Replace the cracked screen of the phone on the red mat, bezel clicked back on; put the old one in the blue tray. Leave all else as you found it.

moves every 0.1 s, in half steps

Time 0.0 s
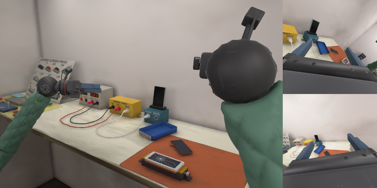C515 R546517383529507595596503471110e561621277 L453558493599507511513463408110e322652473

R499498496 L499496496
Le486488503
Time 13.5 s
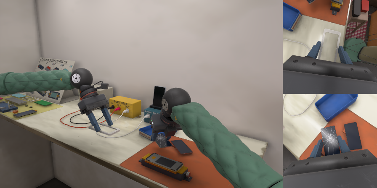C515 R515596451487582556597500523049e566587306 L462590460545583467441500420058e313557498

R502500551500540500500
R502500551500540500500
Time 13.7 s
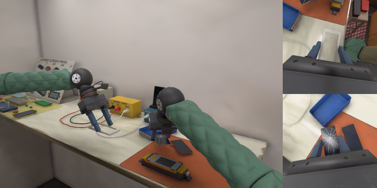C515 R516596456494582557600501509049e565585311 L462590460545583467441500420058e313557498

R501500553502540500500
R502500551502540500500
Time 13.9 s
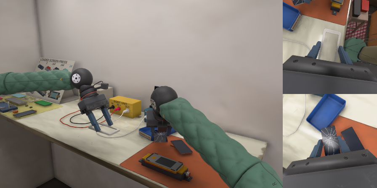C515 R516597462503582557600501495049e563583317 L462590460545583467441500420058e313557498

R503500549502538500500
R503500549500540500500
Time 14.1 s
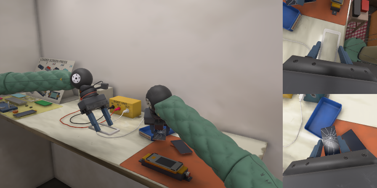C515 R516597468510582557598501481049e561582323 L462590460545583467441500420058e313557498

R502500551500540500500e470484571
R502498549500540498500e468480572
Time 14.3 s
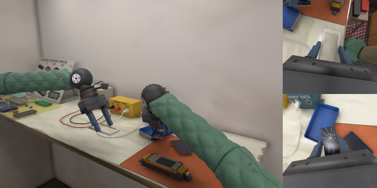C515 R517597473518582554594501467049e559580329 L462590460545583467441500420058e313557498

R502500549500540498500
R501500547502538500500
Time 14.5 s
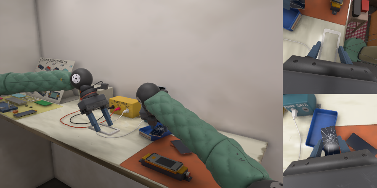C515 R517598478526582551589500454049e555578336 L462590460545583467441500420058e314558498

R502498549502540500500
R501500547500540500500
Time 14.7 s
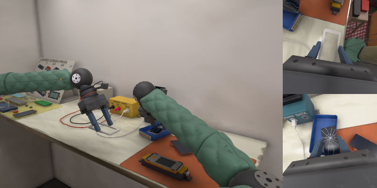C515 R517598484533582547581501442049e552577343 L462590460545583467441500420058e314557498

R501500545500538500500
R500500543502536500500
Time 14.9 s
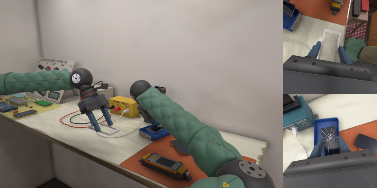C515 R518598489539582542573501432049e547576350 L462590460545583467441500420058e314557498

R500498533502528500500
R499496523500520500500
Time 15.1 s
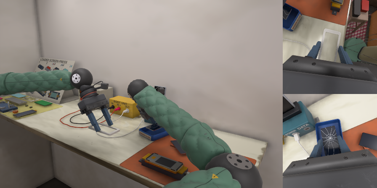C515 R518599492543582539566501425049e544575355 L462590460545583467441500420058e314557498

R500496510500510500500
R499498502500504500500
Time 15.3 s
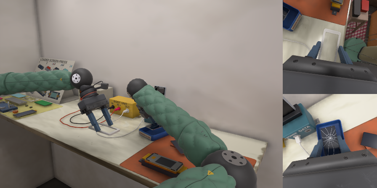C515 R517599493544582537564501423049e542574358 L462590460545583467441500420058e314557498

hold
hold
hold
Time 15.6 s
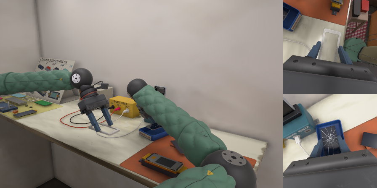C515 R518599493544582537564501423049e542574358 L462590460545583467441500420058e314557498

R500510498
R501524498498500500500
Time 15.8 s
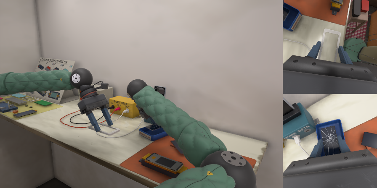C515 R518601493544582537564501423049e542575358 L461590460545583467441500420058e314557498

R501532496
R501528496499502502500
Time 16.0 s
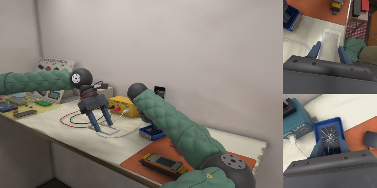C515 R518604493544583536564500423049e542577358 L462590460545583467441500420058e314557498

R499520496
R500512498
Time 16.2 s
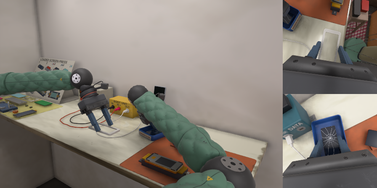C515 R518606493543583535563500422049e542578358 L462590460545583467441500420058e314557498

hold
hold
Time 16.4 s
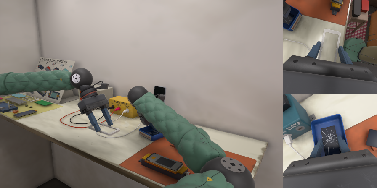C515 R518607493543583535563500422049e542579358 L462590460545583467441500420058e314557498

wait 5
R499496496500500500510
R499496496500500500506
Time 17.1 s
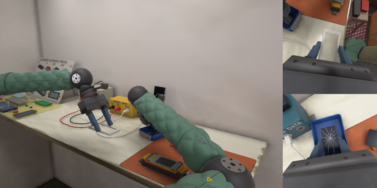C515 R518607493543583535563500422049e542579358 L462590460545583467441500420058e314557498

hold
hold
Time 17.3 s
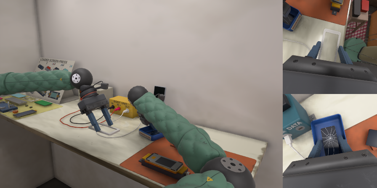C515 R518607493543583535563500422055e542579358 L462590460545583467441500420058e314557498

R500488498
R500470498
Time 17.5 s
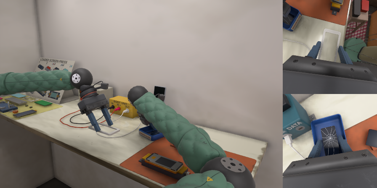C515 R518606493543583535563500422055e542578358 L462590460545583467441500420058e314557498

R499450496
R499436496
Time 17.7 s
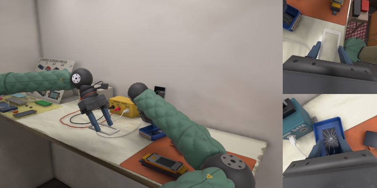C515 R518602493543583535563500422055e542576358 L462590460545583467441500420058e314557498

R502436491500496500500
R507446486500488500500
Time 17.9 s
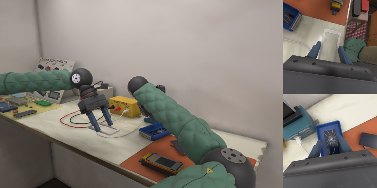C515 R518596493543583536564500423055e542572358 L461590460545583467441500420058e314557498

R512466474502478500500
R518484465502468500500
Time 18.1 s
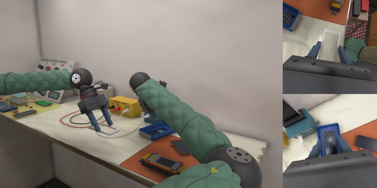C515 R519592491540583539569501428055e544571354 L462590460545583467441500420058e314557498

R521498460502464500500
R523500457502462500500
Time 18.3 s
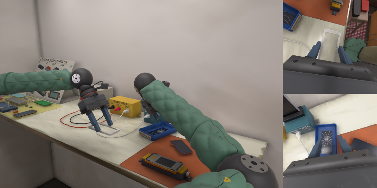C515 R522592487535583544578501437055e549573348 L462590460545583467441500420058e314557498

R521500458502462500500
R521500458502462500500
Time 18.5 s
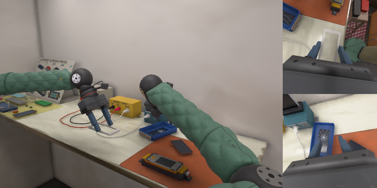C515 R524592483529582549586501448055e553575341 L462590460545583467441500420058e314557498

R519500458504462499500
R521500458504462499500
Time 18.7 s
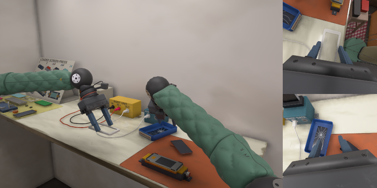C515 R526592479522581554592501460055e557577334 L462590460545583467441500420058e313558498

R523500457502464500500
R521500458502464500500
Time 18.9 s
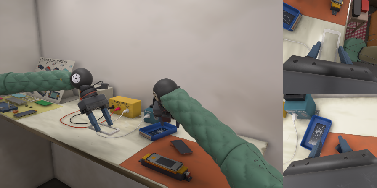C515 R528593475515581557596501473055e560579328 L462590460545583467441500420058e313558498

R518500456502462500500
R520502454502462500500
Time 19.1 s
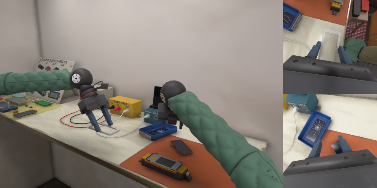C515 R530593470508580559599501486055e562581321 L462590460545583467441500420058e313558498

R520500456502462500500
R520500454502462500500
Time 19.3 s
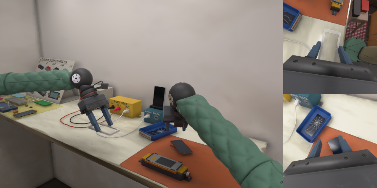C515 R532594466500580560600500499055e564583316 L462590460545583467441500420058e313558498

R518508456502464500500
R517526459502468500500
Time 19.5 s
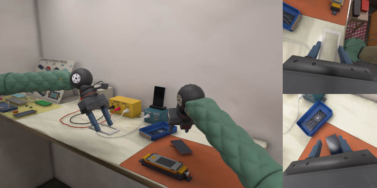C515 R534594461493580560599500512055e565586310 L462590460545583467441500420058e313558498

R511538471502476500500
R506540484500488500500
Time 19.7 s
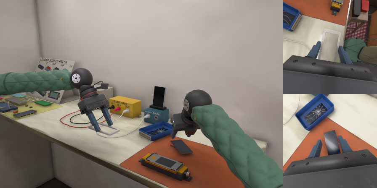C515 R536598458487579560598500522055e566589306 L462590460545583467441500420058e313558498

R501532494
R498516499
